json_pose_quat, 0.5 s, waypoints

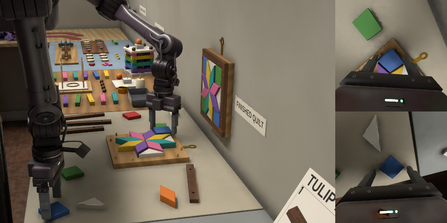R 95 -335 29, 0 0 -100, -24 -97 0, 90. L 460 75 44, 0 0 -100, 71 -71 0, 76. Base. Camera 151 -1359 600, 21 92 -32, 98 -22 1
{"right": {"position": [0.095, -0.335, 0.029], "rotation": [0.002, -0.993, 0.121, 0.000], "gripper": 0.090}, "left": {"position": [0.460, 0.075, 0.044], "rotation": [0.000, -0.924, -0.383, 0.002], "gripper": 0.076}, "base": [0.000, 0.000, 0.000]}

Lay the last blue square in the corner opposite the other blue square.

{"right": {"position": [0.095, -0.335, 0.017], "rotation": [0.002, -0.993, 0.120, 0.000], "gripper": 0.073}, "left": {"position": [0.460, 0.075, 0.034], "rotation": [0.003, -0.922, -0.387, -0.001], "gripper": 0.091}}
